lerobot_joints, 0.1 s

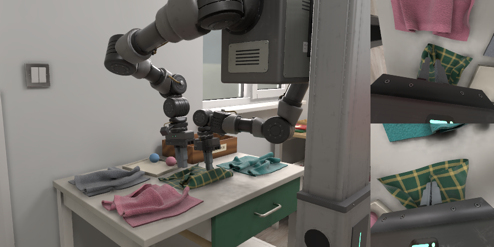R joints 13 -7 -16 85 -2 -108 -73, 449 -118 30, -16 -1 -99, -99 -3 16, 2. L joints 76 8 -114 95 -66 -8 88, 403 72 90, -14 -1 -99, 99 3 -14, 14. Torso joints 867. Base. Camera -420 796 410, 74 -66 -15, -67 -74 0
{"right_j1.pos": 13.2, "right_j2.pos": -6.7, "right_j3.pos": -15.6, "right_j4.pos": 85.2, "right_j5.pos": -1.6, "right_j6.pos": -108.5, "right_j7.pos": -73.1, "right_grip.pos": 2, "left_j1.pos": 76.4, "left_j2.pos": 8.2, "left_j3.pos": -113.6, "left_j4.pos": 95.1, "left_j5.pos": -65.8, "left_j6.pos": -7.6, "left_j7.pos": 88.0, "left_grip.pos": 13, "t1.pos": 867.1, "forward.pos": 0.0, "left.pos": 0.0, "turn_left.pos": 0.0}

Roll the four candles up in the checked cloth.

{"right_j1.pos": 13.2, "right_j2.pos": -6.7, "right_j3.pos": -15.6, "right_j4.pos": 85.2, "right_j5.pos": -1.6, "right_j6.pos": -108.4, "right_j7.pos": -73.1, "right_grip.pos": 10, "left_j1.pos": 76.4, "left_j2.pos": 8.2, "left_j3.pos": -113.6, "left_j4.pos": 95.0, "left_j5.pos": -65.8, "left_j6.pos": -7.5, "left_j7.pos": 87.9, "left_grip.pos": 13, "t1.pos": 867.2, "forward.pos": 0.0, "left.pos": 0.0, "turn_left.pos": 0.0}
